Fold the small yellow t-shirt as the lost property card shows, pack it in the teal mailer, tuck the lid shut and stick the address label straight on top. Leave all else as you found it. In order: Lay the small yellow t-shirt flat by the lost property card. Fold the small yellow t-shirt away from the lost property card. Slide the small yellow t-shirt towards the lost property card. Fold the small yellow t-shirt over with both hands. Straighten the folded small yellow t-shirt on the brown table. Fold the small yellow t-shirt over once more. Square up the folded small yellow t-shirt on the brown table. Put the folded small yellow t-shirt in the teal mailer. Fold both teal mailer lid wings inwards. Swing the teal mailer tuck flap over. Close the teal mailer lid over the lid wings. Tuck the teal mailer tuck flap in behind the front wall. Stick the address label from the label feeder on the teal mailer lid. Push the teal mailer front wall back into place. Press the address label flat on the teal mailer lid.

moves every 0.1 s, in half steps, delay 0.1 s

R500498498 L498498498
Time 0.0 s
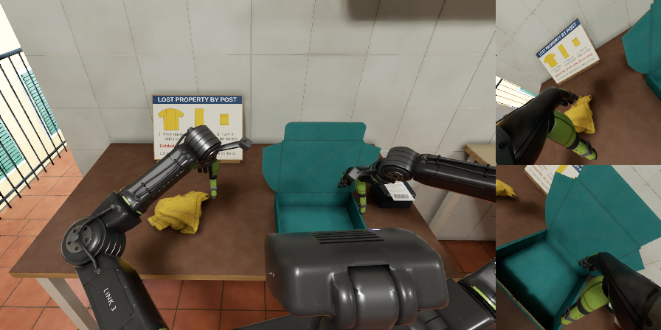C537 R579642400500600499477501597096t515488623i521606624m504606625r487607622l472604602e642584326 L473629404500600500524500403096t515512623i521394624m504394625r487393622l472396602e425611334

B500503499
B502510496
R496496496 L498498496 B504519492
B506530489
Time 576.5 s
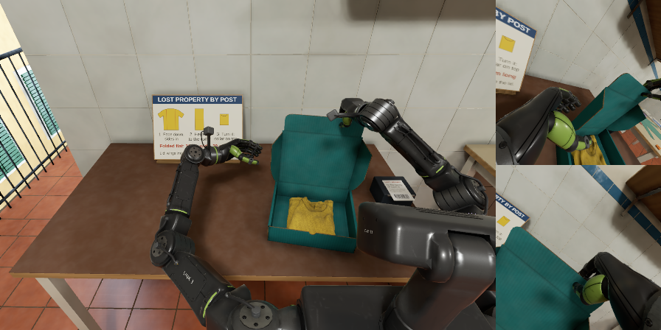C537 R576605446501587548501452587000t515544621i516556625m504555624r488554621l473557609e633618374 L508634443594531485484500401061t515491624i521415625m504415625r487414622l472412609e453647356

R503498494512502501500
R501500492512502501500
R501500492512500501500
R501500494512500499500e514506496
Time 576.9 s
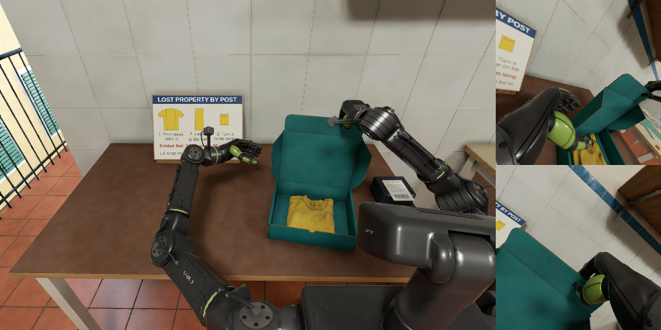C537 R576605445501583556502444583000t515544621i517556625m504555624r488554621l472557609e636621373 L508634443594531485484500401061t515491624i521415625m504415625r487414622l472412609e453647356

R503500494512500499500
R503500494512500501500
R501500494510500501500
R501500494510500501500t501524488r500499500l500499500
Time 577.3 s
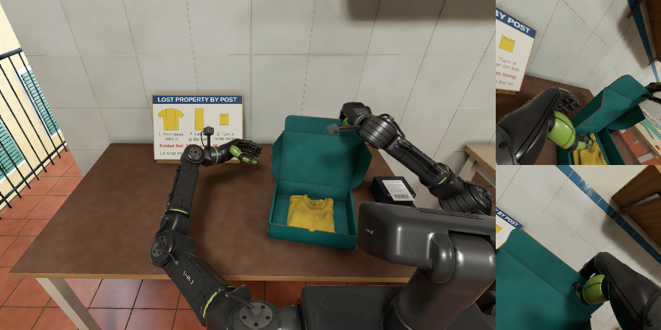C537 R577606444501579562501438578000t515544621i517557625m504555624r488554621l472557609e638622373 L508634443594531485484500401061t515491624i521415625m504415625r487414622l472412609e453647356

R503500494510500501500
R503502494512500501500
R503502492512500501500
R503502492510500499500t501524487i502478489m501493497r500498499l500498500
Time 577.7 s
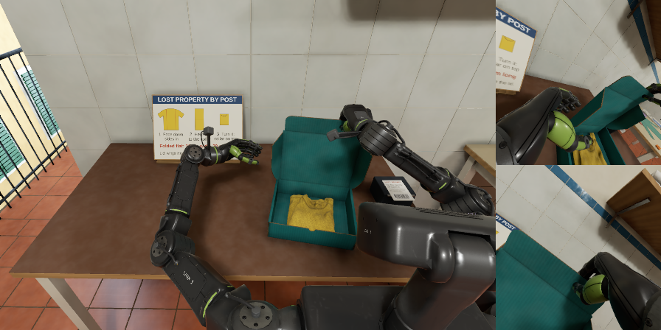C537 R576606443501574567501433574000t515544622i517557625m504555624r488554621l472557609e640625372 L508634443594531485484500401061t515491624i521415625m504415625r487414622l472412609e453647356

R503504494510500499500
R501504494510500501500
R501504492510500501500i498481491l500498499
R501506492512500499500
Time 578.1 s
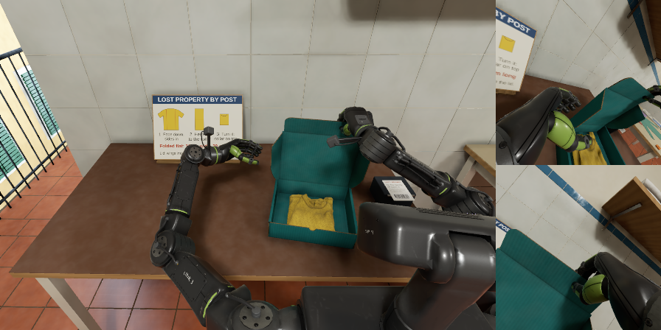C537 R577606442501570572501428570000t518544622i523557625m505555624r487554621l472556609e642627372 L508634443594531485484500401061t515491624i521415625m504415625r487414622l472412609e453647356

R501506492512500499500t496524487i495482492r500499500
R501506492510500499500i493485494l501498500
R503506494510500499500i494482492
R503504494510500501500t498522488i499477489r501497499l503497499
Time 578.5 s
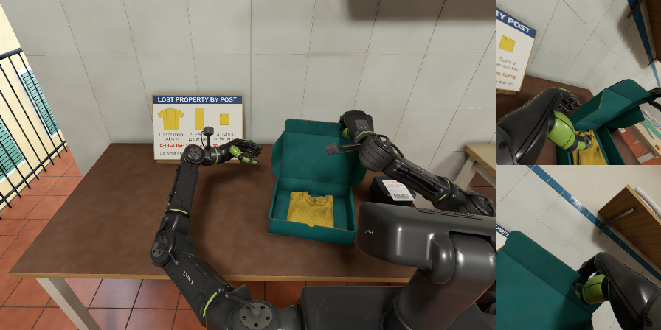C537 R576607441501564577501423564000t516545621i521558625m505555624r487554622l471556609e643629371 L508634443594531485484500401061t515491624i521415625m504415625r487414622l472412609e453647356

R503506494510502501500
R503506494508502499500
R504506496506500499500i497479490r500498500l501498499
hold
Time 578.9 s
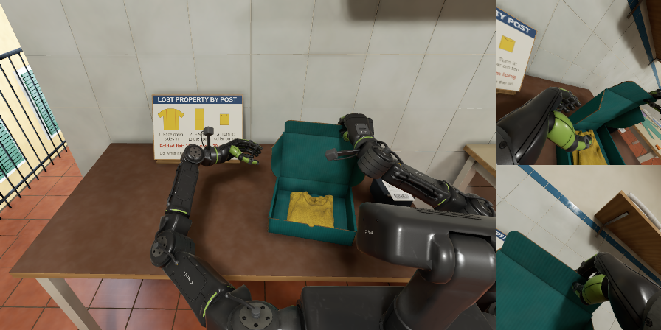C537 R576608440501560580501420560000t517545621i523557625m505555624r488553622l473556609e644631371 L508634443594531485484500401061t515491624i521415625m504415625r487414622l472412609e453647356

R504504500
Rt496523488i495481491l501499500
hold
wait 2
R500502500498500498500t495522488i494480490r500499500
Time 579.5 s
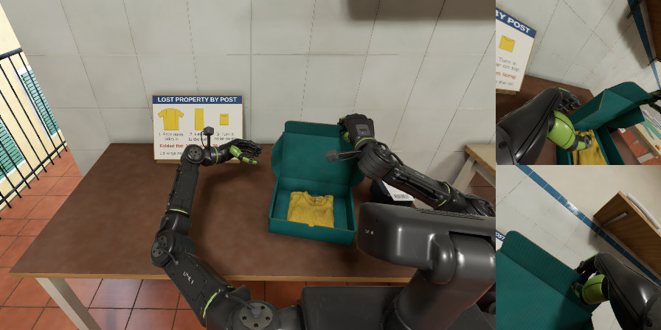C537 R577608439501559581501419559000t518544621i526557625m505555624r487553622l474556609e644632371 L508634443594531485484500401061t515491624i521415625m504415625r487414622l472412609e453647356

R500502502494500499500
R502502502492500499500
R504502502492500499500t495521489i497478490m500493496r500500499
R504502502490500499500
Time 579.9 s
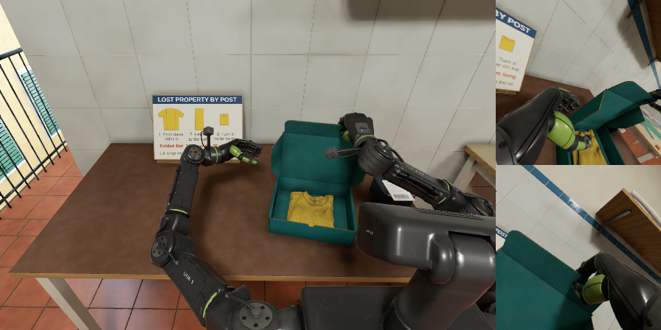C537 R576608439501563578501422563000t517545621i522558625m505555624r487553623l473556609e644631371 L508634443594531485484500401061t515491624i521415625m504415625r487414622l472412609e453647356

R504502502488500499500e498486500 Le502500504
R504502502488500501500t497520490i499477489m500492496r501495498
R506502503488500501500
R504504504488500499500
